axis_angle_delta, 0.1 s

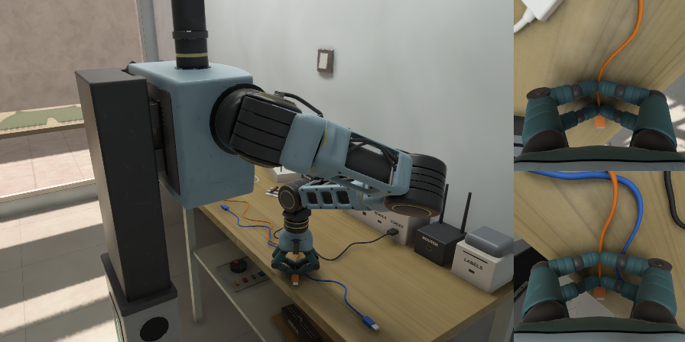R 262 -55 -7, 0 0 -100, 82 -57 0, 0, tips 19 -6 110, 19 8 110, -19 8 110, -19 -7 109. L 279 494 -7, 0 0 -100, -88 -48 0, 0, tips 19 5 110, 19 -8 110, -19 -8 109, -19 7 109. Base. Camera -225 -715 602, 46 80 -37, 86 -51 -2

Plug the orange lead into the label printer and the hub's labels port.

right position: 0.1 -0.1 1.4; rotation: -0.03 0.03 1.00 2.5; thumb: 0.0 0.3 -0.3; index: 0.0 -0.6 -0.3; middle: 0.0 -0.5 -0.3; ring: 0.0 0.5 -0.3
left position: 0.2 -0.3 1.5; rotation: -0.03 0.03 -1.00 2.5; thumb: 0.0 -0.4 -0.3; index: 0.0 0.6 -0.4; middle: 0.0 0.5 -0.3; ring: 0.0 -0.5 -0.3
base: 0.0 0.0 0.0
